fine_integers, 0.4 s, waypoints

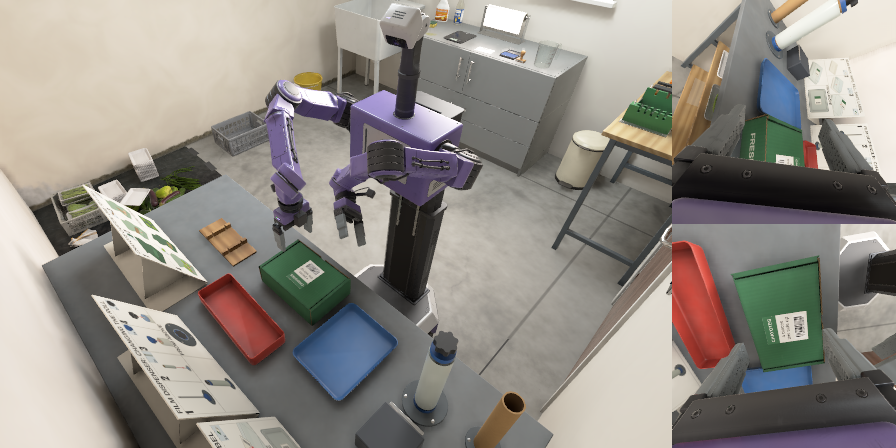R 524 8 224, -1 -1 -100, -100 -4 1, 94. L 365 92 166, 53 77 -36, 66 -11 74, 94. Base. Camera 986 694 1066, -48 -53 -70, -73 68 -1
52391,769,22382,22597,-21694,6,9400,36480,9187,16606,-15073,-20728,-17655,9400,0,0,0

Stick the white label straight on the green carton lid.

done
